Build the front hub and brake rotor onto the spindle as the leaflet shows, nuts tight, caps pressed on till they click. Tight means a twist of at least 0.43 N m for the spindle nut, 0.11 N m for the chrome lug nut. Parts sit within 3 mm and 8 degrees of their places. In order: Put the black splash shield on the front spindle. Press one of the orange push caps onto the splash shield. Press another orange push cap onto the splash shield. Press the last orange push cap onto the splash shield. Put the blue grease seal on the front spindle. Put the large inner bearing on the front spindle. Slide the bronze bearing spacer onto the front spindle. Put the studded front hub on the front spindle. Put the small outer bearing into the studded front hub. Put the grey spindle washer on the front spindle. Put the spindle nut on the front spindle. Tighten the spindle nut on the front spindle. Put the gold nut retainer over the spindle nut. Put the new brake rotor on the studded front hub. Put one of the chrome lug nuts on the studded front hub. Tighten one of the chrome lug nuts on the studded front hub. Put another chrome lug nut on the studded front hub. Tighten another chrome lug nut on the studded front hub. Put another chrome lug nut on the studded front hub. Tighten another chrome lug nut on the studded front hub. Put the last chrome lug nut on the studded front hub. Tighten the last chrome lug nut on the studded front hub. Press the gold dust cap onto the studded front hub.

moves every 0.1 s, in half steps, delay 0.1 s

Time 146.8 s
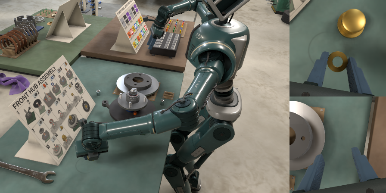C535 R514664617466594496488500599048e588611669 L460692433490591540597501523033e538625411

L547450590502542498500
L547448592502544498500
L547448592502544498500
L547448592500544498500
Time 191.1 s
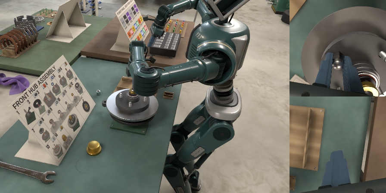C535 R514663617466594496489500599000e588608669 L497674514499600500522500403018e506616440

L498500502500526498500
L498498502500522498500
L498498502500514498500
hold
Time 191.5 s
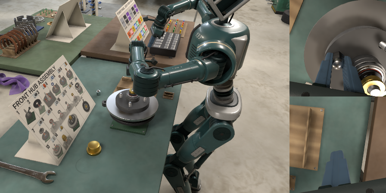C535 R514663617466594496489500599000e588608669 L497674514500600500508500400018e506616440

hold
L498500500500504500510
L500500500500504500507
hold
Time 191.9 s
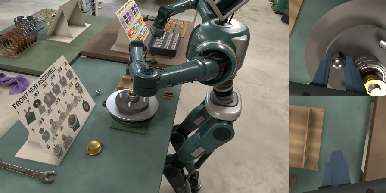C535 R514663617466594496489500599000e588608669 L497674514500600500507500400028e506616440

L502500498
hold
hold
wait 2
L500484500
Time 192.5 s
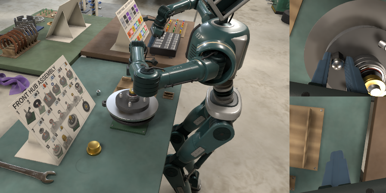C535 R514663617466594496489500599000e588608669 L497674514500600500506500400025e506616440

L500466500
L500452500
L500446500e504470500
L500436500
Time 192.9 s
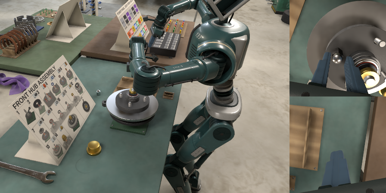C535 R514663617466594496489500599000e588609669 L497666514500600500506500400025e506612440

L500432502
L500440502
L500456500
L500478500
